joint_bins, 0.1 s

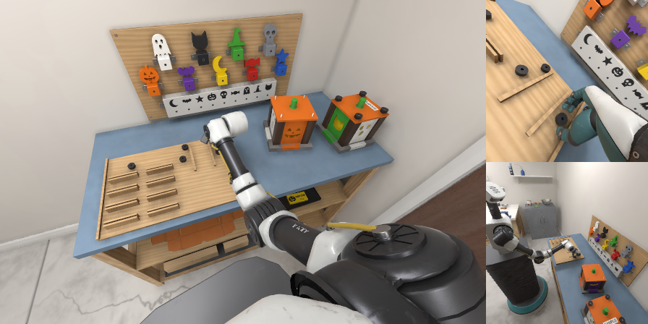R joints 33 2 78 7 -72 -8, 618 -228 38, 0 0 -100, 99 13 0, 37, tips 15 21 124, 24 72 126, 6 73 125, -10 40 66, -22 39 59. Torso joints 346. Base. Head -29 49. Camera 78 -40 642, 55 -31 -77, -48 -88 2

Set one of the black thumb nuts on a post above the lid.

127 128 126 128 131 128 78 128 129 128 128 126 128 128 126 128 128 128 128 128 128 128 128 128 128 128 128 128
